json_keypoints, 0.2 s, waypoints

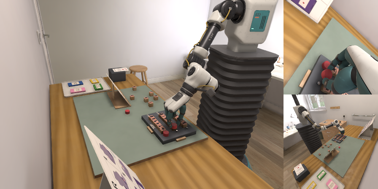R 451 -538 81, 0 0 -100, 34 -94 0, 10, tips 16 29 124, 16 63 125, 6 45 63, -10 43 56, -22 42 51. Base. Camera 1084 -741 534, -89 9 -44, 9 100 2
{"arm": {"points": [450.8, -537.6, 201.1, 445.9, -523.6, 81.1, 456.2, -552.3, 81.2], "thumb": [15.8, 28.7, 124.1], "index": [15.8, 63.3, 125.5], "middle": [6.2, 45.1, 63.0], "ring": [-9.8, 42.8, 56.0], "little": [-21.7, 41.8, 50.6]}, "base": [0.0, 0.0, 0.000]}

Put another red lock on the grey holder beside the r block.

{"arm": {"points": [451.1, -537.8, 201.2, 447.8, -528.4, 81.2, 454.6, -547.3, 81.2], "thumb": [17.0, 40.8, 121.0], "index": [17.1, 51.0, 121.6], "middle": [6.1, 45.2, 63.1], "ring": [-10.0, 42.3, 55.8], "little": [-21.3, 41.8, 50.5]}, "base": [-6.8, 17.5, 0.000]}
